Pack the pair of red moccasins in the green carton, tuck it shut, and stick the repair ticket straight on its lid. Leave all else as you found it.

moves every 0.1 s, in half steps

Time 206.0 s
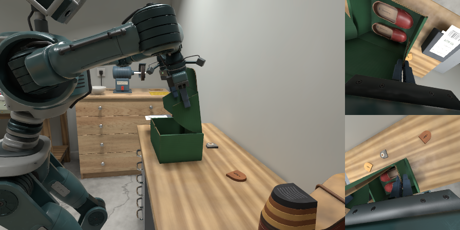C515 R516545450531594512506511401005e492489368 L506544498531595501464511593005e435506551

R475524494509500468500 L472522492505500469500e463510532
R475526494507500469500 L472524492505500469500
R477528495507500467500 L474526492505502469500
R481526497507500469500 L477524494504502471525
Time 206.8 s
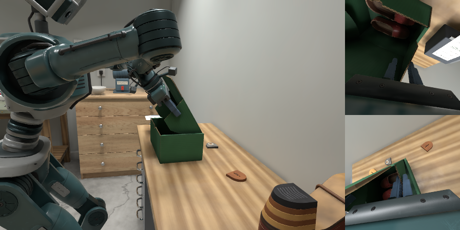C515 R507553449563575520511516402004e493491368 L497552495563577507470516594031e426511558

hold
hold
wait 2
R500502502 L478472499
L455446499498500500500
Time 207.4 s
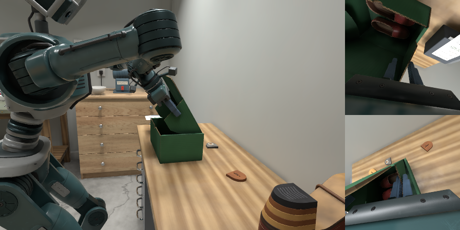C515 R507553449562576520511516402005e493491368 L495550495563578507470517594031e425510559

L457446495490496504500
L472460488481492507500e488476504
L483468480475488508500
R500502500 L486472478471486509500
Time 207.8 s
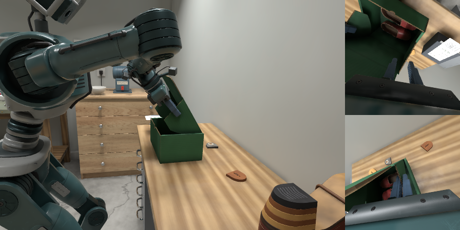C515 R507553449562576520511516402004e493491368 L488539493560580500464527589031e422505561

L486476476467484511500
L488476474467484511503
L490476473469486511500
L490476473469486509500
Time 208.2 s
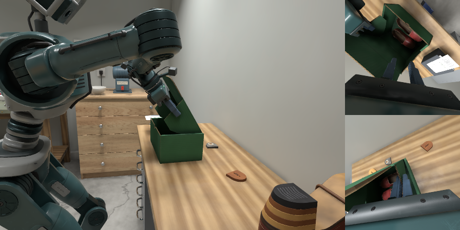C515 R507553449562576520511516402004e493491368 L485534487554583487451543576034e422505560

L489476471467486509500
L491476471467484509500
L493476471469484509500
L495476470469486509500
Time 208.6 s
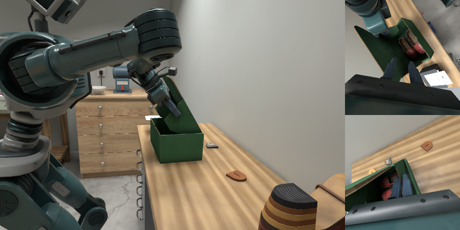C515 R507553449562576520511516402004e493491368 L483528481550582473440556557034e422506560

L497476470467486511500
L502476471467486511500
L504476471469486509500
L506476471469484509500
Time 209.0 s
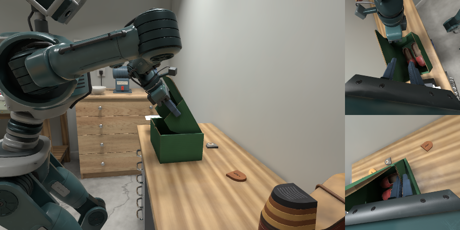C515 R507553449562576520511516402004e493491368 L483523474548578459430562535034e424507560

L510478472467484509500
L514478474467486509500
L518478475469486509500
L521480477469486509500e507506495
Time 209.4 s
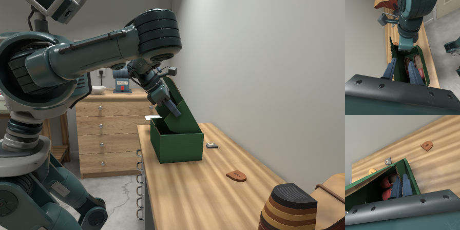C515 R507553449562576520511516402004e493491368 L486518468548570446422562511034e426510559

L523482480469484509500
L526484484467484509500
L528484484467486509500
L528486485471486509500
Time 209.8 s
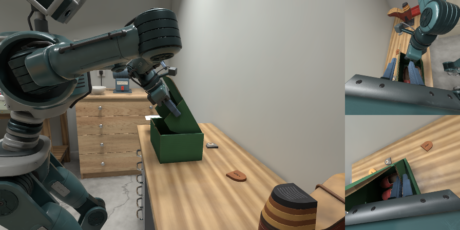C515 R507553449562576520511516402004e493491368 L491514464550559436418555487034e427513558

L517492491483492505500
L506498497
hold
hold
hold
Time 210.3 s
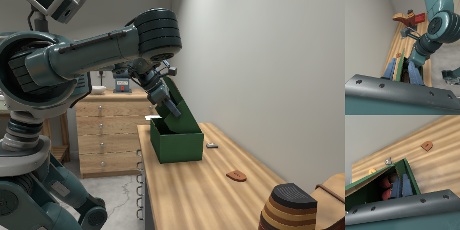C515 R507553449562576520511516402004e493491368 L494513462551555434417552480034e428514557

L506518501500498500500
L514534502
L517538503
L519534505500500498500
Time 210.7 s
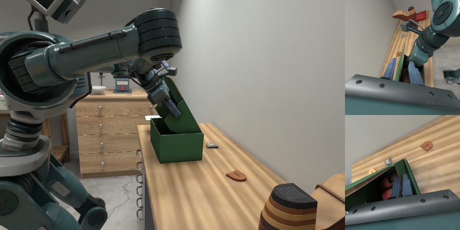C515 R507553449562576520511516402004e493491368 L497520463551555434417553479034e427517557

L519532505
L517528505
L510518502
hold
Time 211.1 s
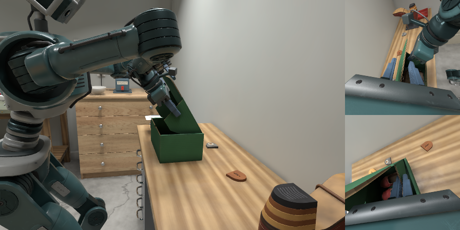C515 R507553449562576520511516402005e493491368 L499524464552555434418554479034e427520557

hold
R500500502500500500525 L502506500498500502473
hold
L502504500498502500500
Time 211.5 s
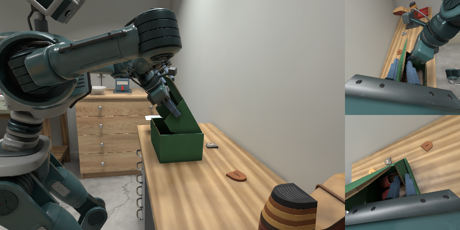C515 R507553449563576520511516402015e493491368 L499524464552555435418553479022e427520557

hold
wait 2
L502504498
hold
hold
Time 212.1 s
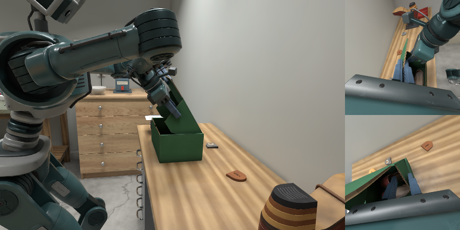C515 R507553449562576520511516402030e493491368 L499524464552555435418553480004e427520557

R475470486
R457442468e479462471
R475452443e472476436
R506478424503498504495e462506399
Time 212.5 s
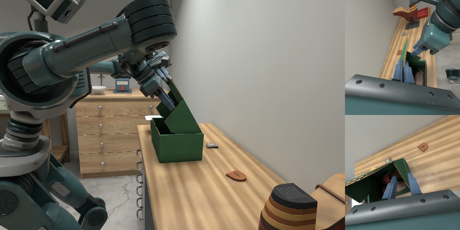C515 R501544442563575520511516402030e489486361 L499524464552555435418553480004e428521557

R533492426505494509500e454526384
R548494444508490515487e449532395 L500504498498500498500
R561498478513486520500 L495508497502500486500
R568506510516484524494 L489512496506500473500
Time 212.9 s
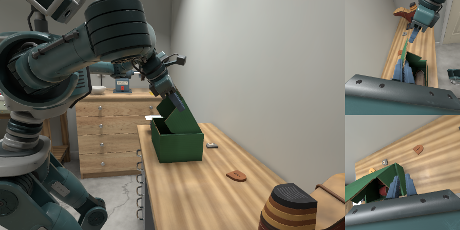C515 R511543430553580529516525404017e479493339 L499525464555553435421557480004e427521557

R568516532518482526500 L487516494507502465500e474516514
R562524547518480526497 L487516496509502464500
R555530556520480525500 L487516496509500464500
R548536561520482525494 L489516496506500463496
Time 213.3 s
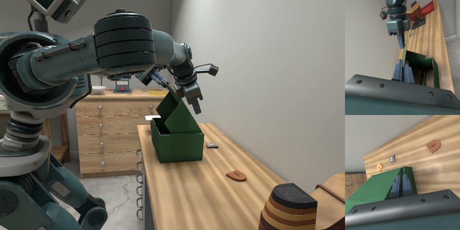C515 R525547439532583547522541412005e483498342 L496528463567542439438577485005e421525560

R538540563518482526500 L491516495506502463497
R533542566518480526500 L491516497509502464500
R526546565520480525500 L491512497508500462504
R522548561520480525500 L492514499508500460500
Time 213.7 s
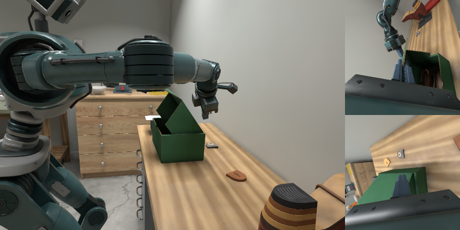C515 R532556451511580559524555420000e491507354 L494531462575528440458590490005e417535560

R515550560518480526500 L494516499508500462500
R514550561518480526500 L496516501508500462500
R509552557518482526500 L498516500508500462500e466552487
R506550552518484524500 L498518500509500464500
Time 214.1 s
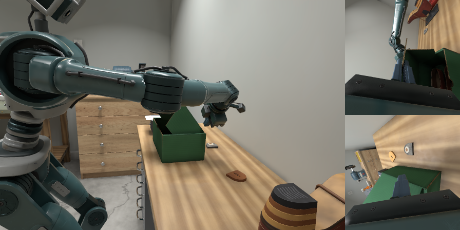C515 R536567464486571569522570432000e496521371 L493535462581510442485599497006e410547557

R503530530512490514500 L500518500509500464500
R502510510 L502518502508500462500
L502516502510500462500
L500516502509500466500
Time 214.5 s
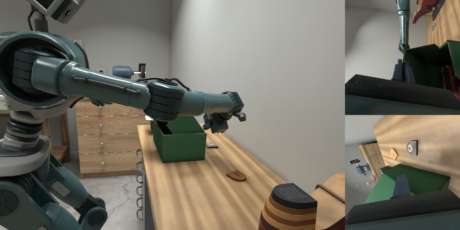C515 R536572470476564573520577439000e496526378 L493539462580490441516599504006e401560552

L500512502507500479500
hold
hold
hold
hold
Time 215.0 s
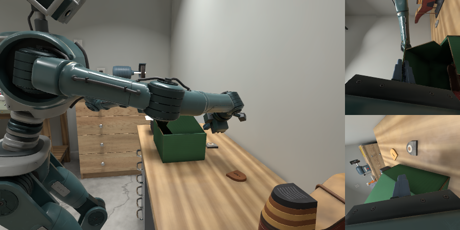C515 R536572470476564573520577439000e496525378 L493541462579484441524597506006e398565549

R491516497500502500500 L513504504503502483500
R483528495500504500500 L523510506507504469500
R481522495500504500500 L521516505511502464500
R485506496 L515514504509500466511
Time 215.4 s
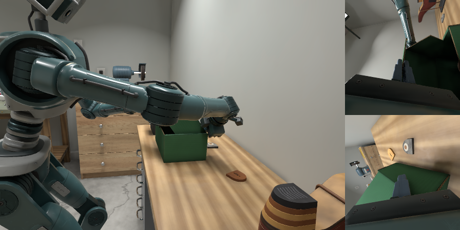C515 R533576469478564573518577438000e495527374 L496543463573471438545589510005e395573540

R488502498 L511516504504500485500
L511516504499498506523
L508516501495500521500
L504514499491500532516
